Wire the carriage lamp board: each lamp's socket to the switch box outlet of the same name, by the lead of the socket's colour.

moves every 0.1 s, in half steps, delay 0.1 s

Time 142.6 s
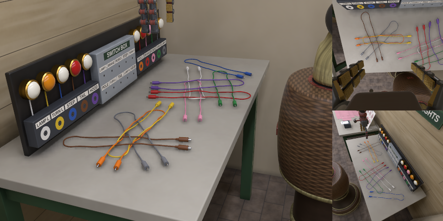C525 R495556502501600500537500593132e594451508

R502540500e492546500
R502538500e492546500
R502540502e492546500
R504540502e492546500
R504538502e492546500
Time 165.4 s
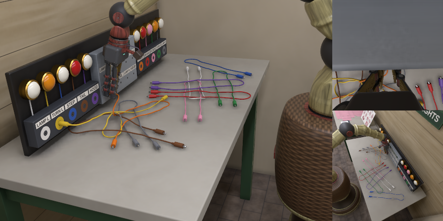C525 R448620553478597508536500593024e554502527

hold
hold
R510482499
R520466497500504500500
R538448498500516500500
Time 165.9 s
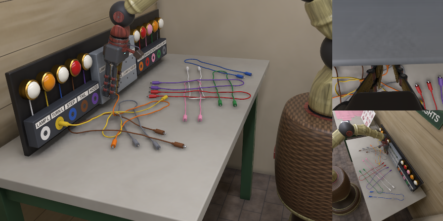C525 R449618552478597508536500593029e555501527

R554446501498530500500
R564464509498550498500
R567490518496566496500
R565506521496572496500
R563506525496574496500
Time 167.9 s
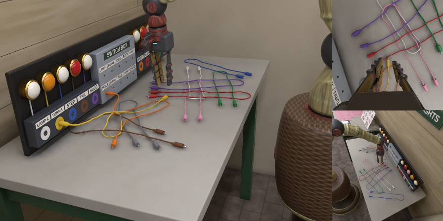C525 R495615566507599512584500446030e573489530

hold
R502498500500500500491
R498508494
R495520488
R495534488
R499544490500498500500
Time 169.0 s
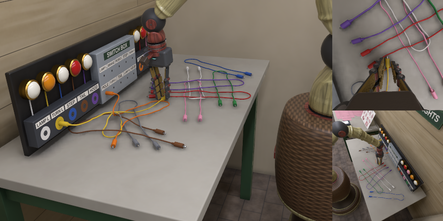C525 R493629563508599512585500447020e567494530

R500504496
hold
hold
hold
hold
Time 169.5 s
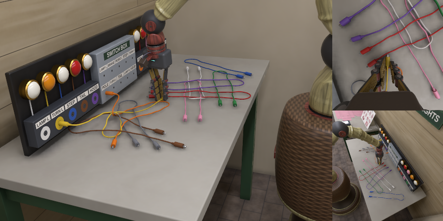C525 R492629562507599512585501447013e567495530

hold
R506500498498500498510
R506498498498500498506
hold
R504498500
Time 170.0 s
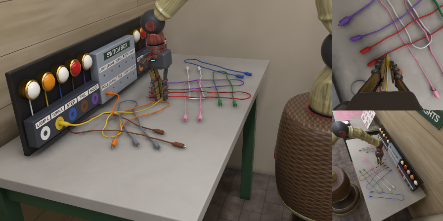C525 R492629562507599512585500447012e566495530

hold
hold
hold
hold
R502498498
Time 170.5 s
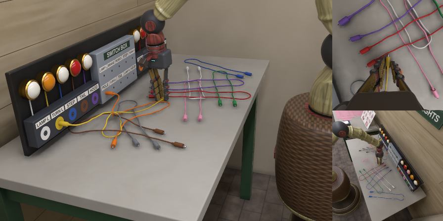C525 R492629561507599512585500447018e566495530

hold
R500498498
R500498498500500500491
R500500498500500500491
R502502498500500500491
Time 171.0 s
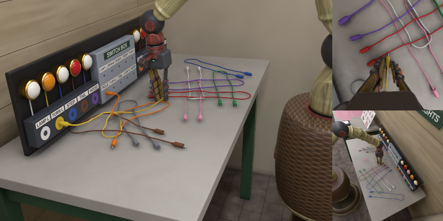C525 R492629561507599512585500447018e566495529

hold
R504502500500500500491
hold
hold
hold
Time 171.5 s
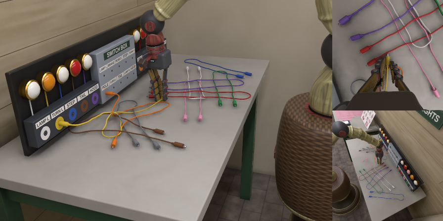C525 R492629561507599512585501447013e566495529

hold
hold
hold
R504486498
R502468500500496498500
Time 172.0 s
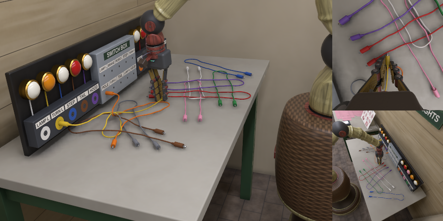C525 R492629561507599512585501447012e566495529

R490446501500478500500
R478438501500460500500
R468450502502442500500
R462472502502432498500
R458484504502426498500
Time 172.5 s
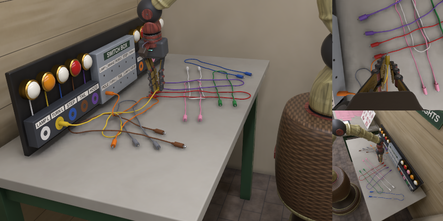C525 R488618561504599514595500470012e569491528

R456484504502424500500
R458480504502424502500
R460482502502424502500
R458484504502424502500
R458486504502424502500
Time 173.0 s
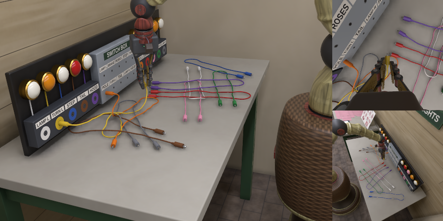C525 R476615561495599515593500536012e567492527

R458486504502424502500
R458486502502426502500
R456496504502430502500
R456510506502438502500
R462524508500458502500
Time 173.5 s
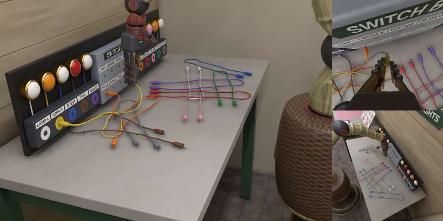C525 R464613562485598509552500585012e564494530

R474532509500480502500
R488524505
hold
hold
R504496502
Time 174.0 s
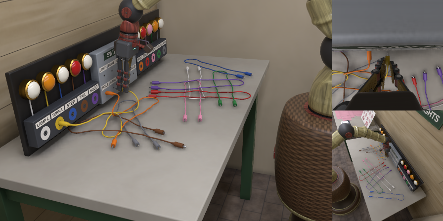C525 R458619564483598506535500594012e558499532

R502498502
hold
hold
R498494502500498502500
R494494504
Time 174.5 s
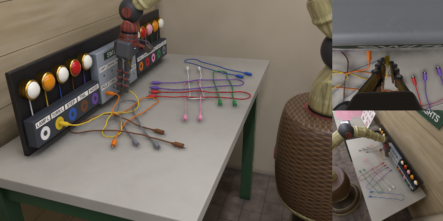C525 R458619564483598506535500594012e558500532

R492494506
R492496506
R494496506
R494496504
R492496506
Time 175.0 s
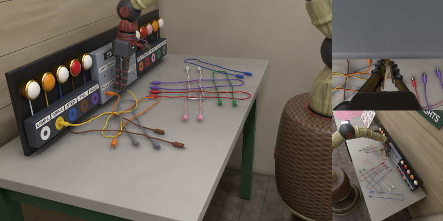C525 R456619564482598506534500594012e557501533

R488494505
R488494505502500504500
R486492505
R484490507502500506500
R482488507
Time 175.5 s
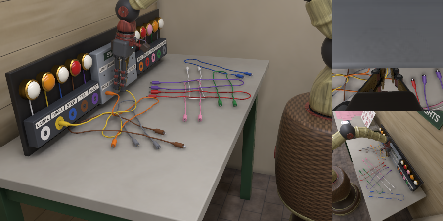C525 R455619565483598506534500594012e556502533

R479486509502500508500
R479488509
R479488509503500510500
R481492509504500508492
hold
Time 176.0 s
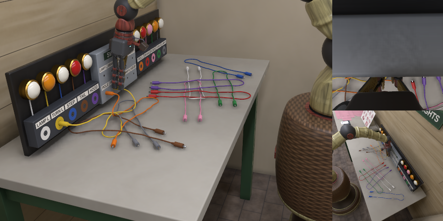C525 R453618565482598506534500594011e555502534

R483496509502500506500
R486498507
R490498505502500506500
R494500504502500504500
R500502502
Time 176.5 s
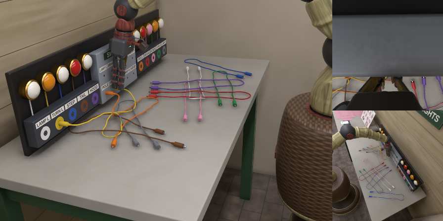C525 R453618565482598506534500594011e555503534

R504504500500500502500
R508506500
R508506500
R506506500500502500504
hold
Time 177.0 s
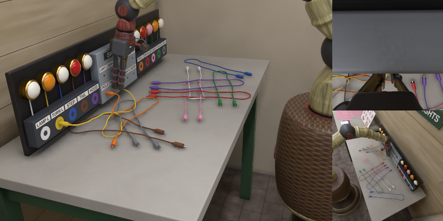C525 R453618565481598506533500594010e556501533

hold
hold
hold
hold
hold
R504506500500500498520
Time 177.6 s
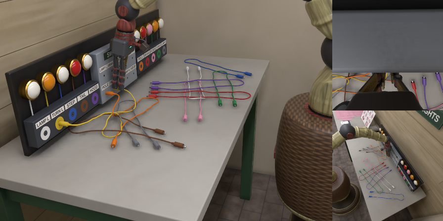C525 R453618565481598507533500594010e556501533

hold
R502504502
hold
hold
hold
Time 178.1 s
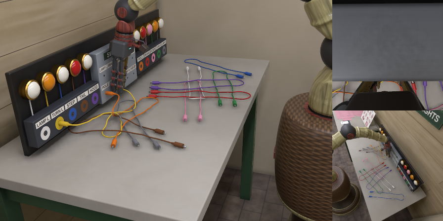C525 R453619565482598507533500594030e556502533

R510484499
R518468497
R538452502500498500500
R559448511498496500500
R581464528498490498500
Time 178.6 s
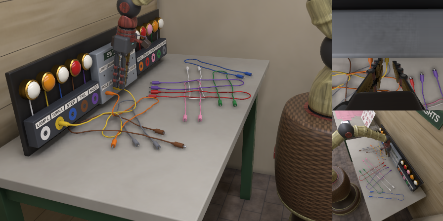C525 R457614565482598507533500594030e560498532

R592484547498486496500
R590502569500484496500
R576506584500482496500
R549510599500480496500
R520510609500480496500
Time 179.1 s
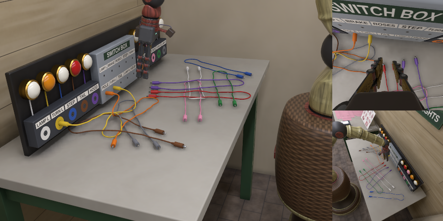C525 R478610578483598504521500598030e573490537

R506512608500482496500
R509514599500484496500
R514510575502486496500
R517506551502490498500
R515502525
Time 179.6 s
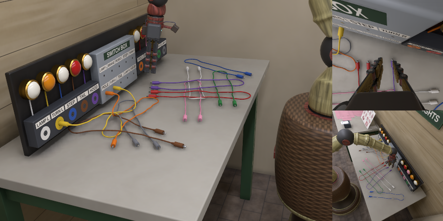C525 R481614603486599500506501600030e570497551

R508500508
hold
R502498500
hold
hold
